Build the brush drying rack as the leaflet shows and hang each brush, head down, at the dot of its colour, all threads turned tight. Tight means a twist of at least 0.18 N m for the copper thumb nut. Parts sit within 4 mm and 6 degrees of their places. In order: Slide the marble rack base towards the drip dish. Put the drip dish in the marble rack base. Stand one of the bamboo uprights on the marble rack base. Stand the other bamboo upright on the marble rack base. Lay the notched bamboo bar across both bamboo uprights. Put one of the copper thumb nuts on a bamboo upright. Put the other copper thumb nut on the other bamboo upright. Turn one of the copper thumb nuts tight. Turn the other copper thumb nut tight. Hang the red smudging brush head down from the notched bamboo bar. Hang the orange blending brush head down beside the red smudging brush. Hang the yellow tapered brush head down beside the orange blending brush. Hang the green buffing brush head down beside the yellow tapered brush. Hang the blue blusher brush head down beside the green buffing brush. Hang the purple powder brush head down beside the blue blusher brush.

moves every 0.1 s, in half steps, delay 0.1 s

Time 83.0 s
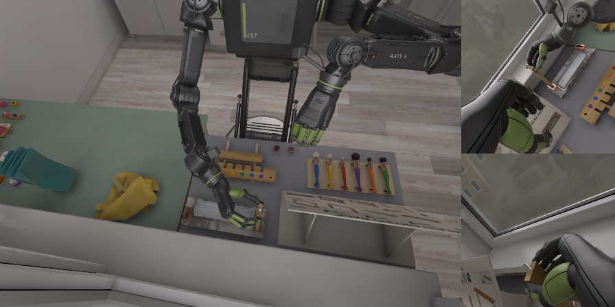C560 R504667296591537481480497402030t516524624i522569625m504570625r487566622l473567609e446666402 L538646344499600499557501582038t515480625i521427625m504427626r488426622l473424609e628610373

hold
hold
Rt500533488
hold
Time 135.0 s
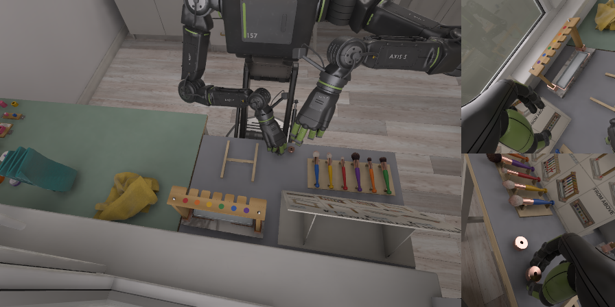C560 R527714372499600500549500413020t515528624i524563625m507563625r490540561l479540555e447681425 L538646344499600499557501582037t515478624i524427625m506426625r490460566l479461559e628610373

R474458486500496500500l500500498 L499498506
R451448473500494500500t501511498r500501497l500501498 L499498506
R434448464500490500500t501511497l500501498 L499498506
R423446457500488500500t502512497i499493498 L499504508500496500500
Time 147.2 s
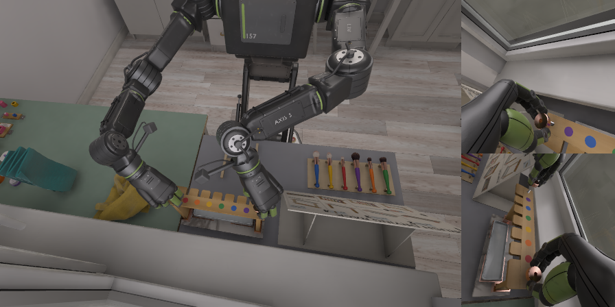C560 R444663308501600499581499442019t515528624i523563625m506562625r490543556l478542551e423631393 L505658296500600500440500580019t515473624i525439626m506439626r490457556l478458551e557604355

L502514502
L502518502498498502500
L503518504
L503514504500500500500
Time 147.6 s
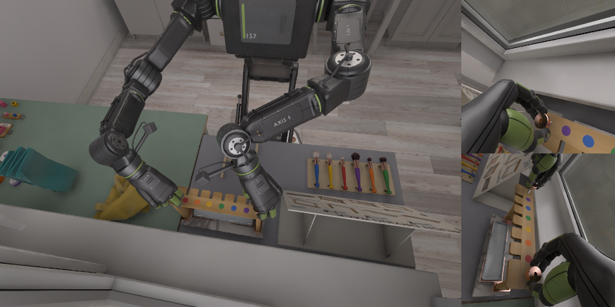C560 R444663308501600499581499442019t515528624i523563625m506562625r490543556l478542551e423631393 L505661296500600499439500580019t515473624i525439626m506439626r490457556l478458551e557606355

L502508502
L502504502
hold
hold
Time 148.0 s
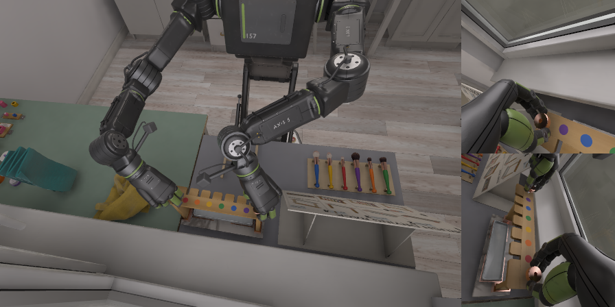C560 R444663308501600499581499442019t515528624i523563625m506562625r490543556l478542551e423631393 L505663296500600499439501580019t515473624i525440626m506439626r490457556l478458551e557607355

L502498502
L503492504
L503482504
L502472502
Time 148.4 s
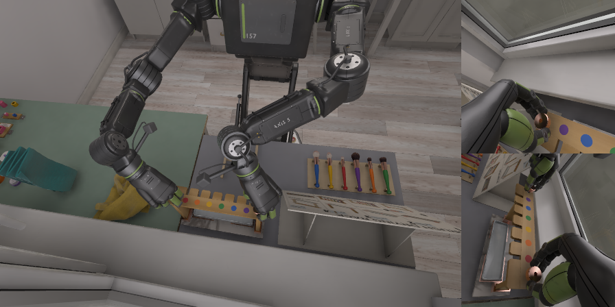C560 R444663308501600499581499442019t515528624i523563625m506562625r490543556l478542551e423631393 L505663296500600499439500580019t515473624i525439626m506439626r490457556l478458551e557606355

L502474502
L503480504
hold
hold
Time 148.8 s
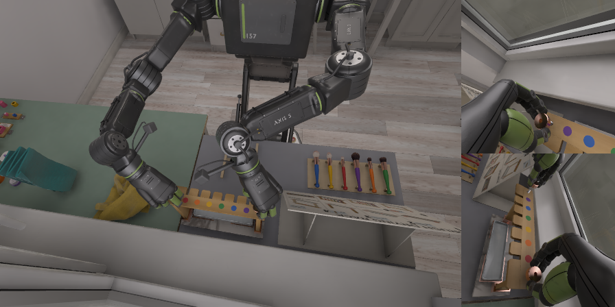C560 R444663308501600499581499442019t515528624i523563625m506562625r490543556l478542551e423631393 L505659296500600499440500580019t515473624i525439626m506439626r490457556l478458551e557604355

L504498501
Rt501513497
hold
L502500502
L502506502
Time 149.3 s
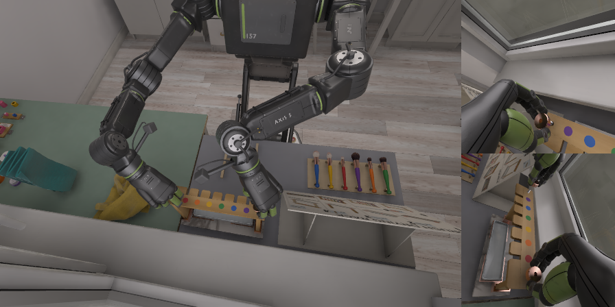C560 R444663308501600499581499442019t515528624i523563625m506562625r490543556l478542551e423631393 L505658296500600499440500580019t515473624i525439626m506439626r490457556l478458551e557604355

L502512502
L502514502
L502514502
L502514502
